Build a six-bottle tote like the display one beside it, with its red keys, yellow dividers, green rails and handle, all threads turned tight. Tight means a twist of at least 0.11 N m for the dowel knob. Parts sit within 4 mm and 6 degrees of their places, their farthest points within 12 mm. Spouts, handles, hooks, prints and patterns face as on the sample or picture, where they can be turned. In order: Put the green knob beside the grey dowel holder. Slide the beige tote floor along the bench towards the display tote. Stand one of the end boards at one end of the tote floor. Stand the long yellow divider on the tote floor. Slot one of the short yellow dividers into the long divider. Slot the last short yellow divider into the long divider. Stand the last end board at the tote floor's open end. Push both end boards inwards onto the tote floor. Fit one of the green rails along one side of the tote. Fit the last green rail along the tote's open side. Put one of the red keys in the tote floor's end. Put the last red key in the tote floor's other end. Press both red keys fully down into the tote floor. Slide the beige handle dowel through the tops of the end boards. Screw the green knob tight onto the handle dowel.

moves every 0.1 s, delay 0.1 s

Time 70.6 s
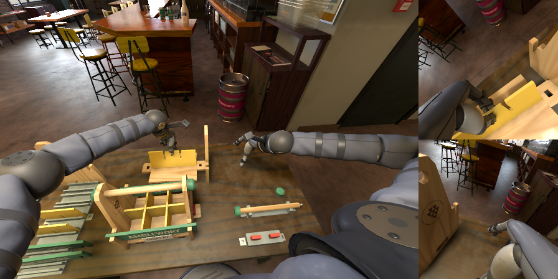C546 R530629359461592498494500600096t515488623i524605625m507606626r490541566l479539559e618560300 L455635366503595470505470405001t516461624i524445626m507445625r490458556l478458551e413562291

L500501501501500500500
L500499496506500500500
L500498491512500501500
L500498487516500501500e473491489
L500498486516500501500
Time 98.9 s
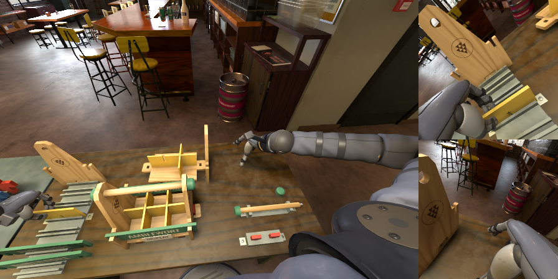C546 R530628359461592498494500600096t515488623i524605625m507606626r490541566l479539559e619560300 L354640301500600500510500401011t515466624i524440625m506441626r490460566l479461559e362553208

Lt500496500i500505500m500506500
Lt500496500i500505500m500506500
Lt500501500i500506500m500501500
Lt500492498i499503499m500503498r500500499
Lt501483494i498506497m499506496r500500497l500500497
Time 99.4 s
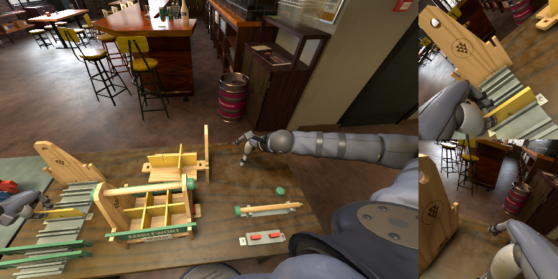C546 R530628359461592498494500600096t515488623i524605625m507606626r490541566l479539559e618560300 L354640301500600500510500401004t515465625i524447626m506446626r490460566l479461559e362553208

Lt503475489i497508495m499510494
Lt503477490i498509495r500500497l501500497
Lt503478491i498511495m499512494r500500497l501499498
Ll501499498
Lr500500497l500500498
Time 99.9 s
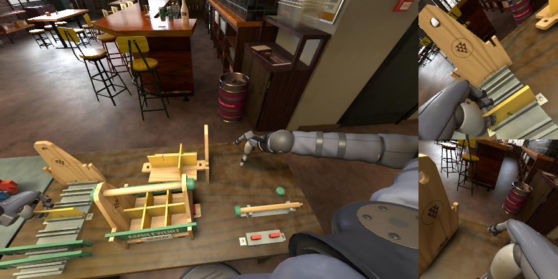C546 R530628359461592498494500600096t515488623i524605625m507606626r490541566l479539559e619560300 L354640301500600500510500401001t515462624i524446625m506446625r490460562l479460556e362553208

Ll500500498
Lr500499497l500500498
hold
Lr500499498l500499498
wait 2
Lr500499499l500499499
hold
L500498500
L500486500r499499499
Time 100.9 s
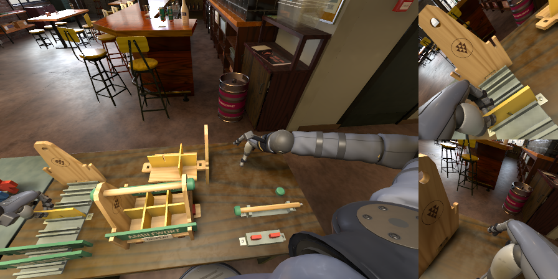C546 R530628359461592498494500600096t515488623i524605625m507606626r490541566l479539559e619560300 L354640301500600500510500401001t515462624i525446625m506446625r490458557l478458551e362553208

L502473501500501500500
L511466505500504500500e500492493
L523464512501509500500e501491500
L531465518501512501500e500492507
L536468522500515500500e499493513
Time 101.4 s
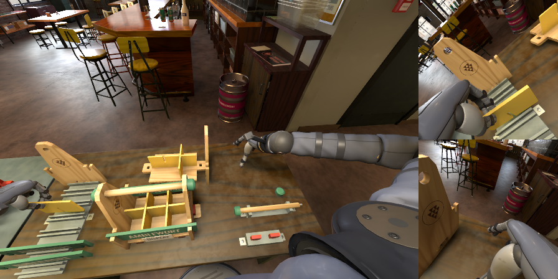C545 R530629359461592498494500600096t515488623i524605625m507606626r490541566l479539559e618560300 L360626305500600501501501400001t515462624i525446625m506446625r489458556l478458551e362551206

L538469524500516500500e499491519
L538469524501517500500e499491521
L537469525501517500500e500490525
L536470526501518500500e502487531
L536472528501518500500e503489532
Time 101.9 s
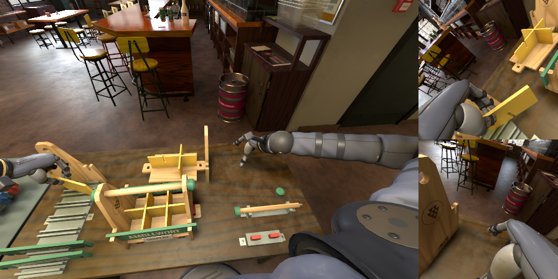C545 R530629359461592498494500600096t515488623i524605625m507606626r490541566l479539559e618560300 L380609318500600502471502404001t515462624i525446625m506446625r489458556l478458551e362546216

L535473528500518500500e505490536
L534476528500519500500
L533479528500519500500
L532482528500518500500
L532485528500518500500i496512496m499511495r500499500
